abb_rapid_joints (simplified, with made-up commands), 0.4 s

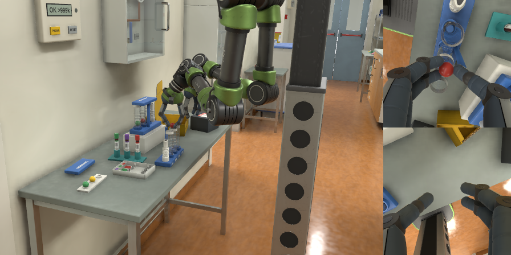R joints 23 -9 119 35 -106 95, 396 -306 141, 3 -12 -99, -31 -94 11, 39, tips 0 -28 145, 12 27 146, -12 27 146. L joints -51 4 105 -35 -89 -122, 403 -79 150, 0 0 -100, 98 21 0, 14, tips 0 17 145, 12 -14 147, -12 -15 146. Torso joints 704. Base. Camera -166 1354 593, 31 -91 -28, -94 -33 3
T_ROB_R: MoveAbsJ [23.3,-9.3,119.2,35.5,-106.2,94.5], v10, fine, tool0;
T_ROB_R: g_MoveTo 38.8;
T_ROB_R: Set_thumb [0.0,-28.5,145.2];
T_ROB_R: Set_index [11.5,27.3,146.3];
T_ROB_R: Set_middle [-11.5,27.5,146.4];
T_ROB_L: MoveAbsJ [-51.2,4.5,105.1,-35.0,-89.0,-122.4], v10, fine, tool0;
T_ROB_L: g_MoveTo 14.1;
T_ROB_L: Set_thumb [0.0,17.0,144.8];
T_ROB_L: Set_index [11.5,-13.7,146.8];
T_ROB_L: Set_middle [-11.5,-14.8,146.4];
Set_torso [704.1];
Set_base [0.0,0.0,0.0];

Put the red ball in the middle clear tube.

T_ROB_R: g_MoveTo 38.5;
T_ROB_R: Set_thumb [0.0,-27.9,145.3];
T_ROB_R: Set_index [11.5,27.4,146.2];
T_ROB_R: Set_middle [-11.5,27.4,146.4];
T_ROB_L: g_MoveTo 26.8;
T_ROB_L: Set_thumb [0.0,25.8,145.0];
T_ROB_L: Set_index [11.5,-23.6,146.9];
T_ROB_L: Set_middle [-11.5,-24.2,146.5];
Set_base [-0.1,-0.1,0.0];
